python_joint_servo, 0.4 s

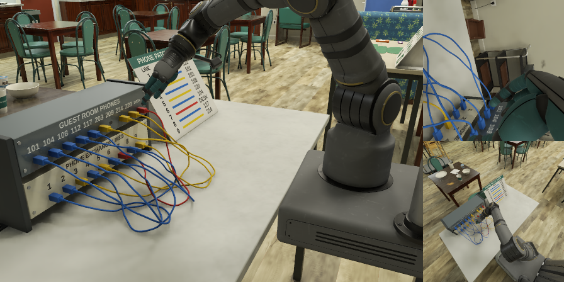R joints -61 33 -83 109 86 80 -154, 504 74 1069, 55 6 -83, -8 100 3, 29, tips 13 11 104, 13 68 105, 5 37 62. Torso joints 571. Base. Camera 48 768 1312, 37 -84 -39, -91 -40 0
arm.servo_j([-1.062, 0.577, -1.452, 1.908, 1.492, 1.392, -2.684])
arm.gripper.move(0.029)
arm.move_thumb(0.013, 0.011, 0.104)
arm.move_index(0.013, 0.068, 0.105)
arm.move_middle(0.005, 0.037, 0.062)
torso.move(0.571)
base.move(0.000, 0.000, 0.000)

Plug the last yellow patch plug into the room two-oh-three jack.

finish()
